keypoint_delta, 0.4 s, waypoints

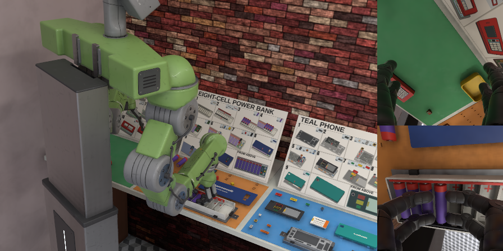R 65 1011 1422, -19 98 10, 84 21 -51, 15, tips 18 -16 130, 18 15 130, -18 15 130, -18 -16 130. L -244 919 1811, 0 100 -1, 96 0 29, 126, tips 18 74 147, 18 -74 147, -18 -74 147, -18 74 147. Base. Camera 1029, 2 45 90, 100 -4 0

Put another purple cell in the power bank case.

R500496500497499503504501499t500499501i500502501m500501500r500499500 B500500500
